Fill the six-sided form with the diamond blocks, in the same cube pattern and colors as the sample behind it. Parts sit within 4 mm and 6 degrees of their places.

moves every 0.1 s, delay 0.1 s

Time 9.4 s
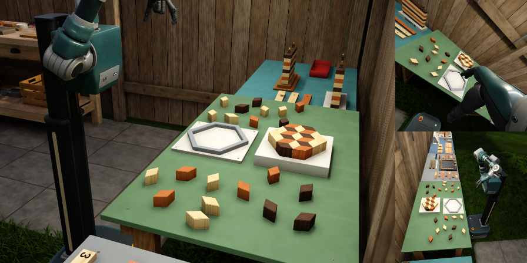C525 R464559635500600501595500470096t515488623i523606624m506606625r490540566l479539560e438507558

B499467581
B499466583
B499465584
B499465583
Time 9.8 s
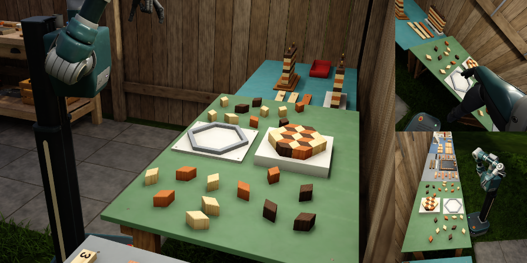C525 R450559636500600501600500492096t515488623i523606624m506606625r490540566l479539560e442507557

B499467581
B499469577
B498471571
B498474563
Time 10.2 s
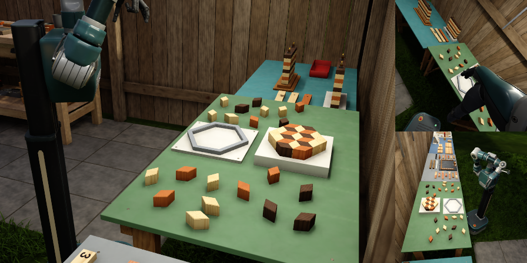C525 R436559635500600501599500515096t515488623i523606624m506606625r490540566l479539560e446507556

B498477554
B499482544
B499486534
B499491522
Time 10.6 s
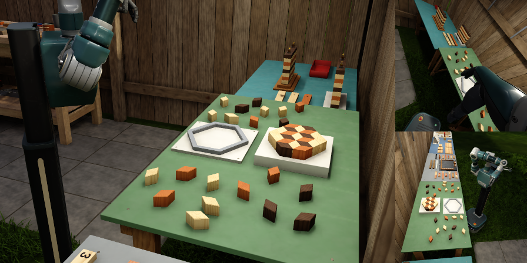C525 R426559632500600501595500531096t515488623i523606624m506606625r490540566l479539560e449507555

B500495511
hold
hold
hold
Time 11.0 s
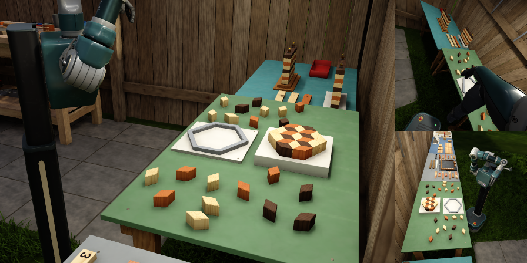C525 R424559631499600501594500535096t515488623i523606624m506606625r490540566l479539560e450507555

hold
hold
R507504498t500504501i500493501m500496500e500498493
R518509497500501500500t500510501i500487501m500490500e504497488
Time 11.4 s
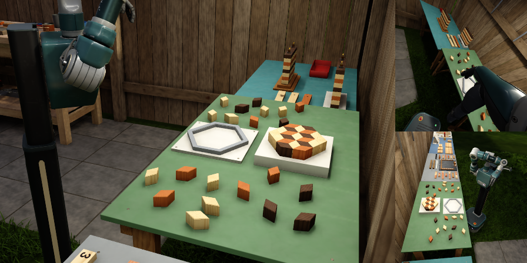C525 R424559632499600501594500534096t515488623i523606624m506606625r490540566l479539560e450507555

R532515494500502500500t500511501i500486501m500488500e518503487
R543520491500503500500t500513500i501489500m500488500
R554526487500504500500t500512500i501489500m500488500
R562528483500504500500t500512500i500489500m500488500
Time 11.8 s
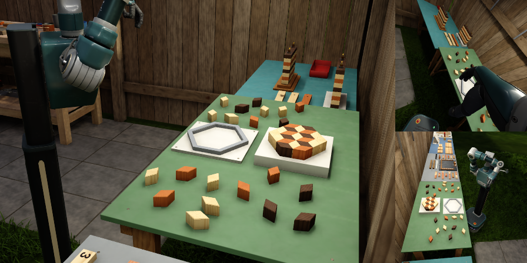C525 R435565629499600501595500532076t515500624i523590626m506593625r490540566l479539560e456508550

R564529479500505500500t500513500i500490500m500488500
R564529476500505499500t500504500i500495500m500495500
R563528473500506499500t500503500i500497500m500495500e530519465
R562527471500506499500t500503500e527520463
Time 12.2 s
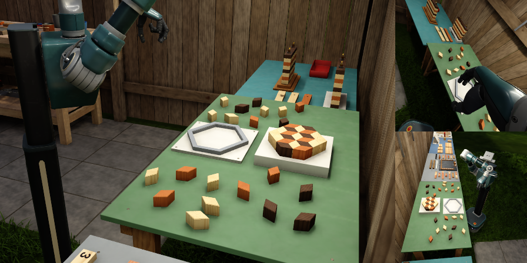C525 R462576621499600501597501526049t515514624i524577626m506580625r490540566l479539560e472515539

R561526468500506499500t500507499i500496499m500496499r500500499l500500499e525521461
R559525466500506499500t500501500i500500499m500499500r500501500e523523461
R558525463500507500500t499500500i500501500e519524459
R557525461500507500500t500499500l501500500e515525458
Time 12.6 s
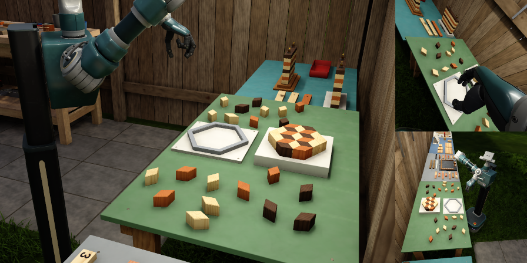C525 R488588608500600501598500518042t515518624i524574625m506576625r490540566l478539559e482524523

R555525459500507499500
R553524457500508499500
R551524454500508499500
R551523452500508499500e501525460
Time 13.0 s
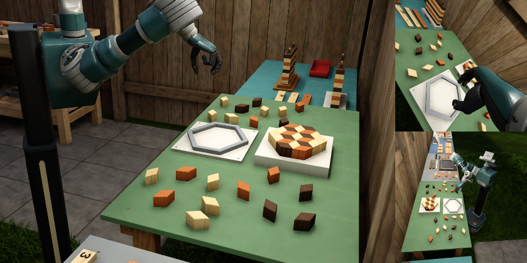C525 R511598591499600501600501508044t515518624i524577625m506577625r490541566l479539559e487535506

R549523450499508499500e497522461
R546522448499509499500e496524464
R544523446500509499500e494525465
R542523444500509500500e492524466
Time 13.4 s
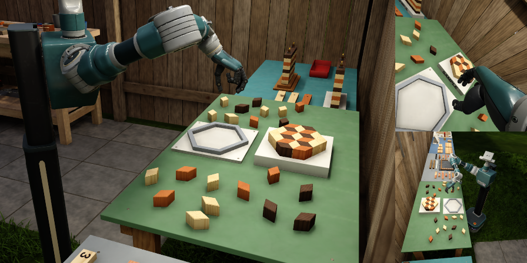C525 R532608570500600501600500496044t515518624i524577625m506577625r490541566l479539559e487545490

R540522442500509500500e491526468
R537522441500509499500e491528471
R535522440500510499500e490532471
R533521438500510499500e489530474
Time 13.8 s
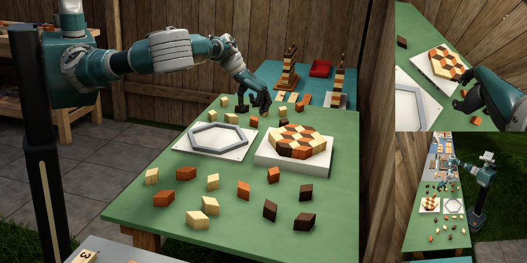C525 R549618546500600501599501483044t515518624i524577625m506577625r490541566l479539559e483555477

R530521436499510499500e488524478
R527522435499510499500e488517482
R524522434500511499500
R522522433500511500500
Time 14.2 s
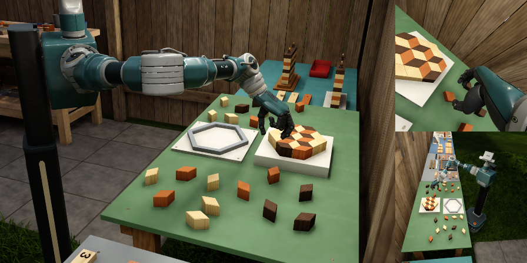C525 R561627519500600500595500470044t515518624i524577625m506577625r490541566l479539559e479565468

R519521432500511500500
R517521432500512499500
R513522430500512499500
R510521431499512499500
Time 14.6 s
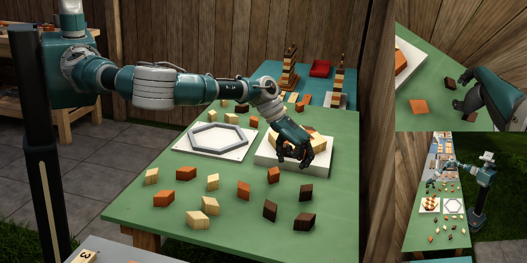C525 R570636491500600501589501455044t515518624i524577625m506577625r490541566l479539559e475571463

R506518439499511500500
R504515450499509499500
R501511464500507499500
R499507475500505499500
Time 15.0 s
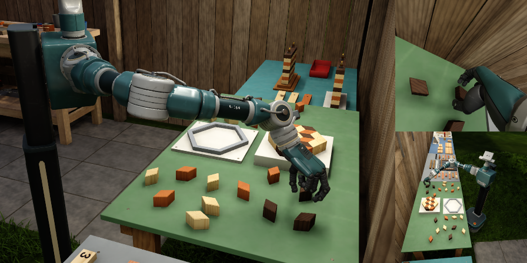C525 R573644465500600500581500442044t515518624i524577625m506577625r490541566l479539559e473576461

R499502487
R499500496
hold
hold
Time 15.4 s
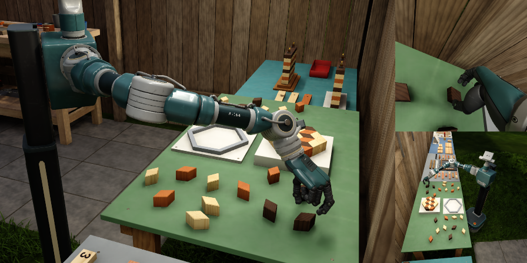C525 R573647458501600500579500438044t515518624i524577625m506577625r490541566l479539559e473577461

hold
hold
R498498501
R497498502
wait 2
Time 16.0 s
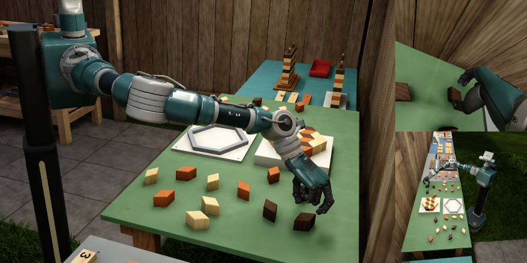C525 R573647458501600500579500438044t515518624i524577625m506577625r490541566l479539559e472577461

hold
R497505498
R495511495
R495514495499501500500
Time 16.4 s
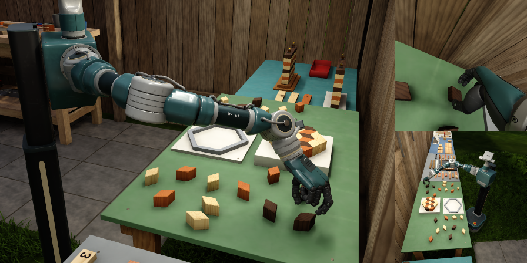C525 R573648458501600500579500439044t515518624i524577625m506577625r490541566l479539559e472577460

R497512499
R499512502500500500500
R499511501
R498507500
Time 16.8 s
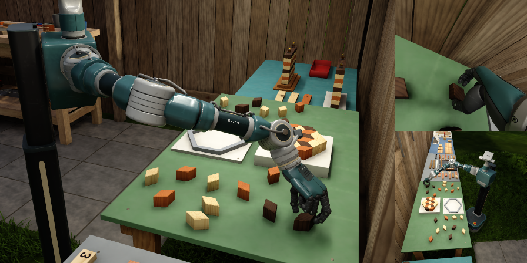C525 R572654457500600500579500438044t515518624i524577625m506577625r490541566l479539559e473578461

hold
hold
hold
R499499501t500503500i500497500m500497500
R499500501t500505500i500495500m500495500
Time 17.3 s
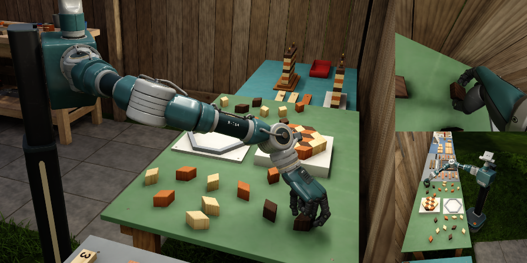C525 R572655457500600500579500438044t515518624i524576625m506577625r490541566l479539559e473579461

R499500502499500500500i500495500m500495500
Rt500504500i500495500m500495500
Rt500503500i500495500m500495500
Rt500503500
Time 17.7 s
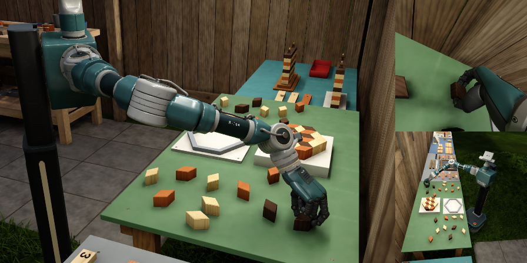C525 R572655457500600499579499438033t515522624i524570625m506570625r490541566l479539559e474579461

R499495500t500502500i500499500m500499500
R499491500t500507499i499498499m500498499r500500498l500500499
R498483501t501512498i499496499m500496498r500500497l500500497
R497476503500499500500t501511498
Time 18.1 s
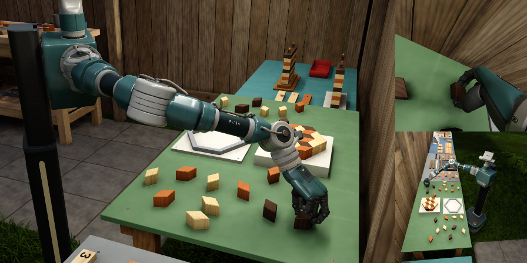C525 R572653457500600499579499438031t515523624i524569625m506569626r490541565l479539559e473579461

R491471512500495500500t501511498i500493499m500494498r500500497l501500497
R484471525500488500500r500500497
R473478542500480500500l501501498
R465485556500473500500t501511497r500500497l500500498
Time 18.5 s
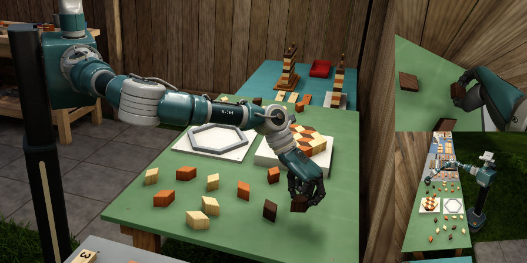C525 R569643463501600499585499447030t515524624i524568626m506569625r490540562l479539555e468577457

R460491564500469500500
R459493566500467500500r500500497l500500498
R459495567501467501500
R459496567501468501500
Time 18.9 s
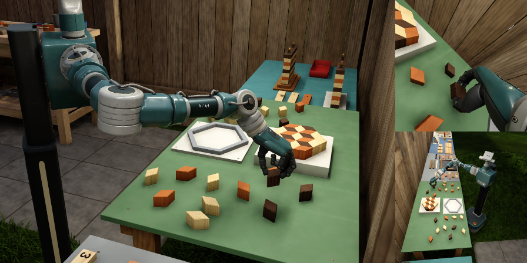C525 R553639489501600499599499487030t515524624i524568626m506569625r491540558l479540553e458580451

R459497567501468501500r499501498l500501499
R458498567500467501500
R458498567500467501500
R459498567501468500500
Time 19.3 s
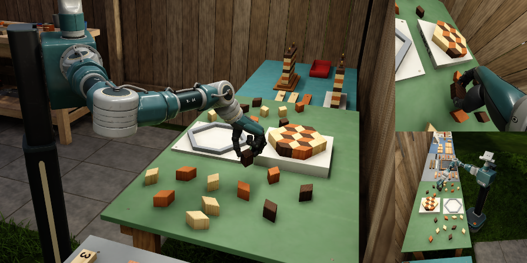C525 R537638516501600499595500532030t515524624i524568626m506569625r490541557l479541551e455580450

R459499566501468501500r500502499l500501499
R459499567501467501500
R459501567501467501500
R460504565501469501500
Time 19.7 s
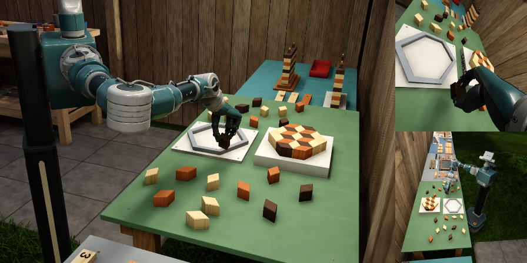C525 R522637542501600499571500570030t515524624i524568626m506569625r490543556l478542551e462579453

R464507557500473500500e533481526
R471508546500478500500
R480508532500484500500
R486509521501490501500
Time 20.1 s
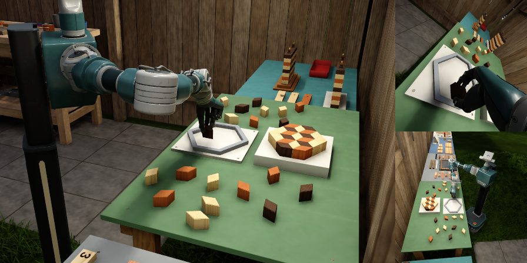C525 R509640564501600499542500591030t515524624i524568626m506569625r490543556l478542550e476574464

R493505510
R496502504
R498500501500500500500
hold
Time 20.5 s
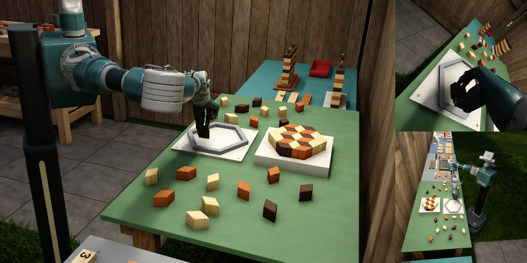C525 R506642568501600500537500593030t515524624i524568626m506569625r490543556l478542550e480574467

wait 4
R499500500
hold
hold
hold
R497501500
R495503500500499500500
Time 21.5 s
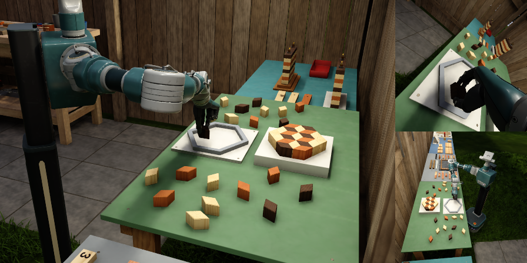C525 R507642568500600500536500593030t515524624i524568626m506569625r490543556l478542550e480574467

R496507500
R497512500
R498517499
R497519499t502512498i499494498
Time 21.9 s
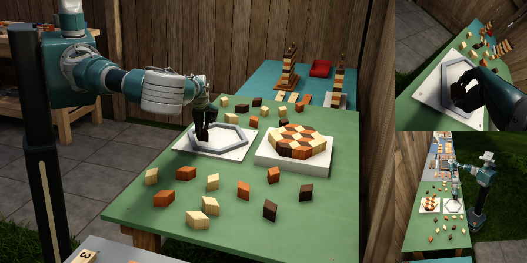C525 R506646567500600500536500593030t515524624i524568626m506569625r490543556l478542550e480575467

R496517499
R496512500
R497506500
hold
